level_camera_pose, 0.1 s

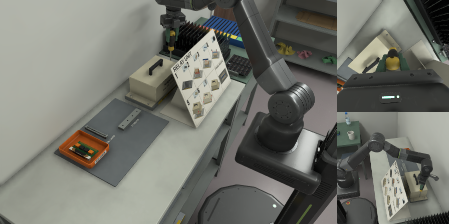R 54 713 1308, 1 100 -1, 92 0 40, 31. Base. Camera 934, 4 68 74, 100 -5 0
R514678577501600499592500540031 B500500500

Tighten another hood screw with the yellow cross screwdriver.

R512678578501600499565500576022
